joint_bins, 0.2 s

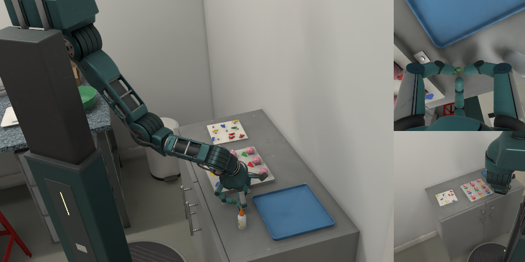R joints 96 32 59 40 -86 97, 95 -490 9, 0 0 -100, -97 25 0, 21, tips 0 -19 136, 16 9 136, -16 9 136. Torso joints 706. Base. Camera -816 -923 943, 72 44 -53, 46 -88 -11

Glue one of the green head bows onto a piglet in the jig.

126 114 155 119 146 173 35 128 128 128 128 128 128 128 128 128 128 128 128 128
